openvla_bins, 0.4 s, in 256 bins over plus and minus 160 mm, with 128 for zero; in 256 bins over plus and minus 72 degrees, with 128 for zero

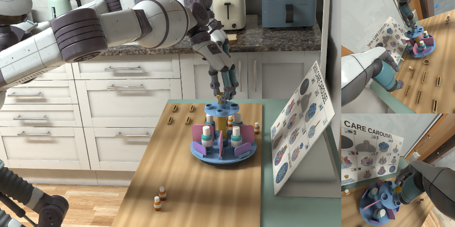R 162 -65 1501, 8 91 42, 50 33 -80, 29, tips 21 33 153, 34 83 154, 8 80 154. L 172 -184 1777, 9 90 42, -57 -30 76, 19, tips 22 -30 153, 23 -86 155, 9 -54 93. Base. Camera 821, -8 -90 -42

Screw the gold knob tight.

128 128 128 122 65 99 70 128 128 128 128 128 128 128 129 128 128 128 128 128 128 128 42 128 128 128 128 128 128 128 128 128 128 128 128
